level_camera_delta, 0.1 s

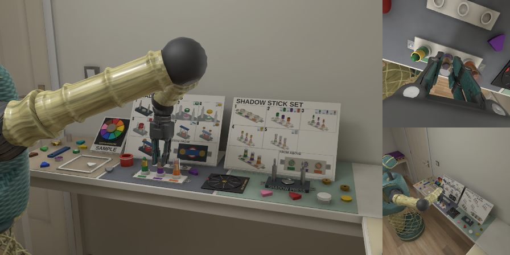R -122 510 1395, -7 100 -2, 94 6 -33, 23. Base. Camera 584, 0 27 96, 100 1 0

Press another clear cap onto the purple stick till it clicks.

R499514499500500501489 B500500500
